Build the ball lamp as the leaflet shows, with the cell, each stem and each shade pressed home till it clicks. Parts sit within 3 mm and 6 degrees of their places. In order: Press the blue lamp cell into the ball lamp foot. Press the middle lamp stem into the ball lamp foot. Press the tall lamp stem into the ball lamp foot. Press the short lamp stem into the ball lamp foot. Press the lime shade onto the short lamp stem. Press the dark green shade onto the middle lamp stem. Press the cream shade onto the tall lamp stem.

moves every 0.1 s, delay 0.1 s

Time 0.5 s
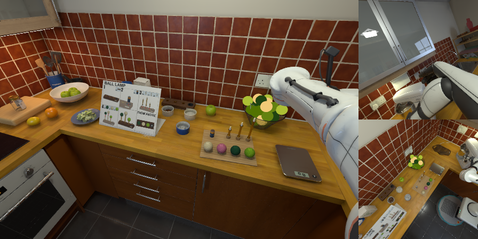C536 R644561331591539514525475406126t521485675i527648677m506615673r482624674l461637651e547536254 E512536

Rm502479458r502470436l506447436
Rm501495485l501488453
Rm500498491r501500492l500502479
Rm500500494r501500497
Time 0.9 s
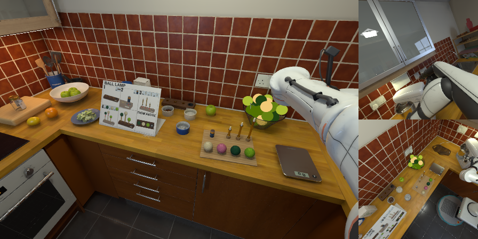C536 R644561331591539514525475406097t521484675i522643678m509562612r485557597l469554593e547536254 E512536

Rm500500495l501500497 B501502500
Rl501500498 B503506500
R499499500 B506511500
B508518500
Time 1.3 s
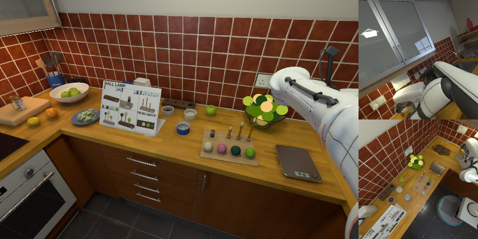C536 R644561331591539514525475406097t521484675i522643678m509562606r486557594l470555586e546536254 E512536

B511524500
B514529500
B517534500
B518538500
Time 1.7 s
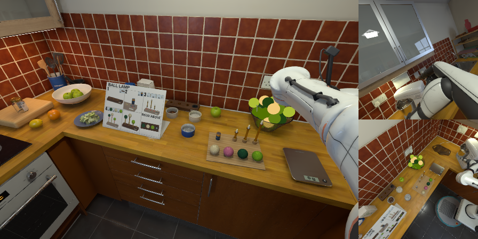C536 R644561331591539514525475406097t521484675i522643678m509562606r486557594l470555585e546536254 E512536

B521543500
B523547500
B524551500
B526555500
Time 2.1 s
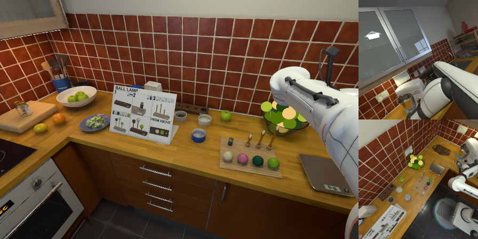C536 R644561331591539514525475406097t521484675i522643678m509562606r486557594l470555585e546536254 E512536

B528558499
B529560499
B530561500
B530563500
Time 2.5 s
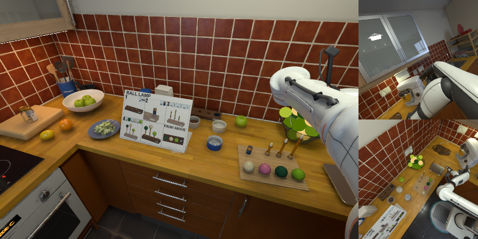C536 R644561331591539514525475406097t521484675i522643678m509562606r486557594l470555585e547536254 E512536

B530564500
B532566500
B532565500
B531564500
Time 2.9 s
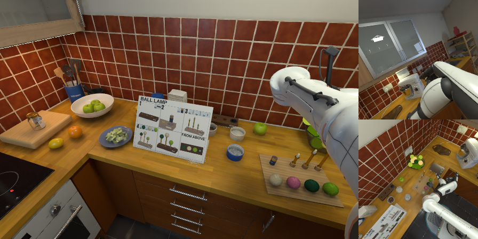C536 R644561331591539514525475406097t521484675i522643678m509562606r486557594l470555585e547536254 E512536

B530562500
B529561500
B528559500
B526555500
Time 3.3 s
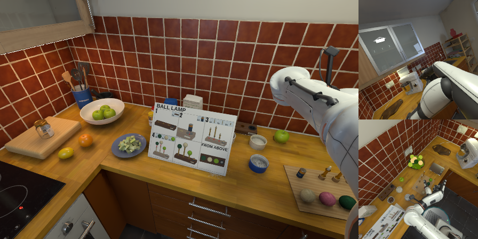C536 R644561331591539514525475406097t521484675i522643678m509562606r486557594l470555585e547536254 E512536

B525552500
B523548500
B522544499
B519539500
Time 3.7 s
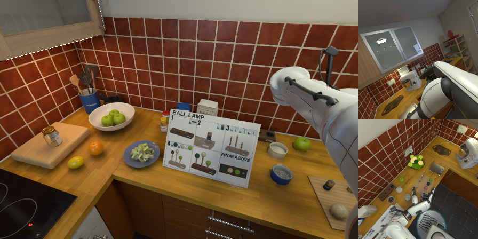C536 R644561331591539514525475406097t521484675i522643678m509562606r486557594l470555585e547536254 E512536

B517535500
B514530500
B511524500
B509519500
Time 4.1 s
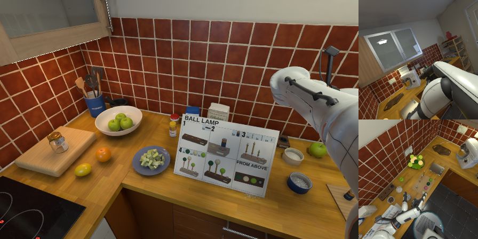C536 R644561331591539514525475406097t521484675i522643678m509562606r486557594l470555585e547536253 E512536

B507513500
B504507500
hold
hold
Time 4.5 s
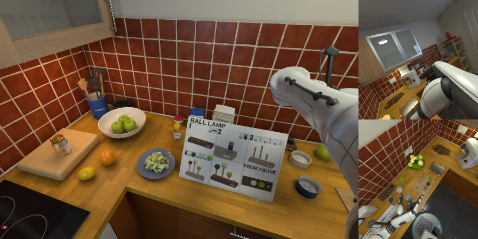C536 R644561331591539514525475406097t521484675i522643678m509562606r486557594l470555585e547536253 E512536

hold
hold
hold
E494500
E473498
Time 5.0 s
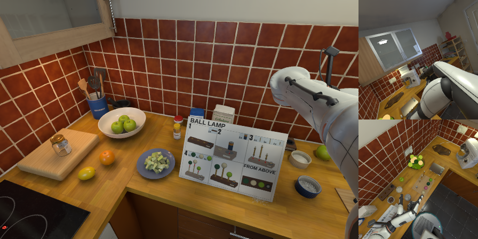C536 R644561331591539514525475406097t521484675i522643678m509562606r486557594l470555585e547536254 E512536

E441496
E407493
E382491
E369490
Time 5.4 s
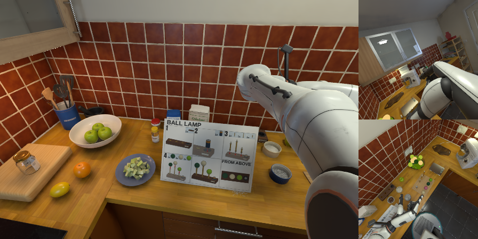C536 R619561359586539533544475414097t521484675i522643678m509562606r486557594l470555585e540536263 E499535

E370490
E386492
E416494
E452497
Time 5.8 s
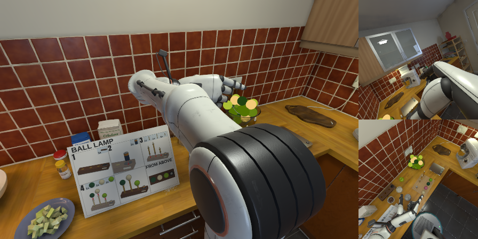C533 R532562401556539573583475450097t521484675i522643678m509562606r486557594l470555585e515537278 E468533

hold
hold
hold
hold
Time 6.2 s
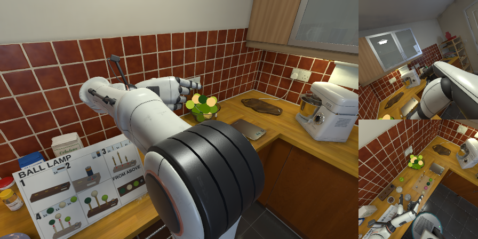C532 R502562403543539581590475464097t521484675i522643678m509562606r486557594l470555585e507537279 E458532

hold
hold
R502516508500501505500t500504501i500498500
R504533516500502510500t500509501i500492500
R506541521500503511500t500514501i500492500
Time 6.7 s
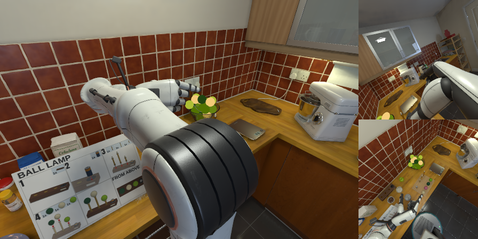C532 R502567406542541581591480463092t521487676i522639679m509562606r486557594l470555585e506538281 E458532

R506542521499502511500t500513500i500493498
R506544522497502511500t500512500i500492499
R506543522496501510500t500512500i500489500
R506544523495501508500t500513500i500487500
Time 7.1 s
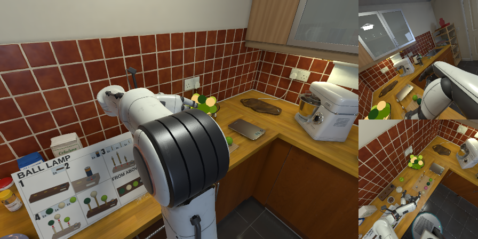C532 R505587415538549578591494459070t522504677i522628678m509562606r486557594l470555585e501539289 E458532

R507544522494500507500t500512500i500487500
R507545522493500506500t500511500i500488500
R507544521492499505500t500510500i500488500
R506544520492499504500t500510500i500488500
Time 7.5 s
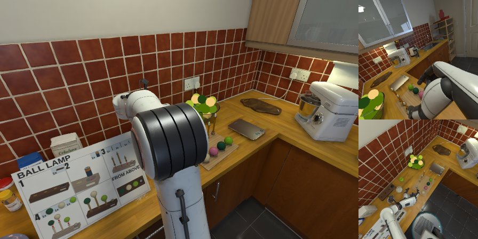C533 R507608425534559573591499458046t522519677i522611678m509562606r486557594l470555585e497542300 E458532

R507545519492498504500t500509500i500489500
R507546518492498504500t500509500i500495500
R508545517493498504500t500503500i499500500
R507546518493498503500t500506499i500492499m500500499r500501499l500500498
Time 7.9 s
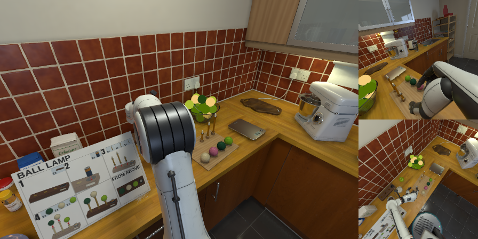C533 R510629434530569566591499459029t522530677i522600678m509561605r486557594l470555585e494547312 E458532

R507545517494498503500t500501500i500498500m500501500r499500500l500500499
R508543517496498503500t500502500i500497500
R507536515498498502500t501514498i501488497m500500498r500500497l500501498
R504521508499499501500t500501500i499500500m500500501r500501500l500500501
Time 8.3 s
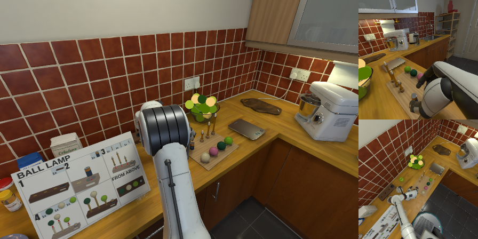C533 R513649442526575561592500461025t522533676i522597678m509562605r486557594l470555584e493555324 E458532

Rt500504499i500497499m500499500l501500500
Rt499494501i499507501m500500502r500500502l501500502
Ri499504501
hold
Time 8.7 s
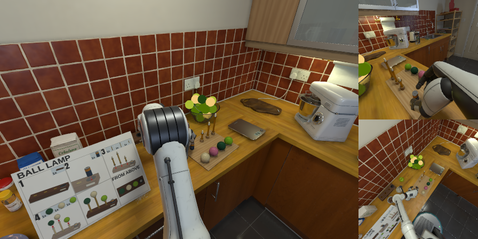C533 R513653443525575561592500461020t522537676i522595677m509562605r486557594l470556584e492557328 E458532

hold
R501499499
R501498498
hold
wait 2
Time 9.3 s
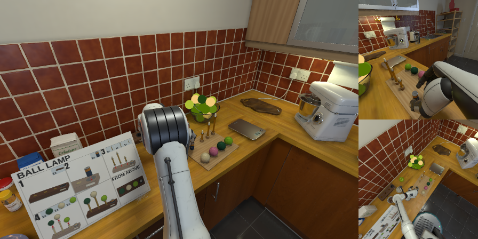C533 R514652443525575561592500462024t521535676i521598678m509562606r486557594l470556585e493557327 E458532

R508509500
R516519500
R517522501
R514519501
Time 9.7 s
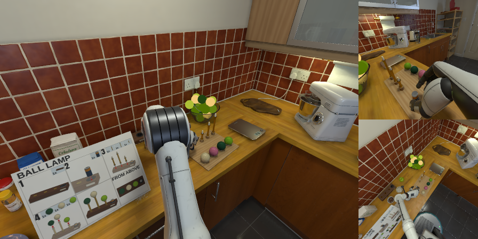C533 R518658443525576560592500461024t521535676i521598678m509562606r486557594l470556585e493558329 E458532

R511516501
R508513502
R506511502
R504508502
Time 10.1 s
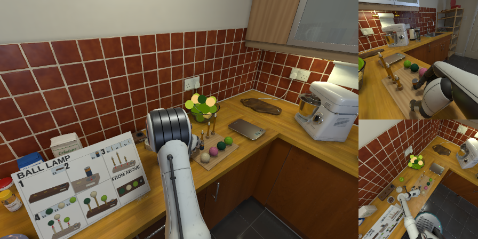C533 R522665445525575561592500461024t521535676i521598678m509562606r486557594l470556585e494561332 E458532

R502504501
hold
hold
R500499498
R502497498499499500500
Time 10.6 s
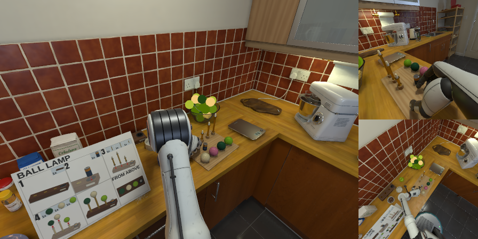C533 R523667445525576561592500461024t521535676i521598678m509562606r486557594l470556585e495562334 E458532

R509487494496494501500
R518476490493490502500
R527474488491487503500
R531478489491486503500
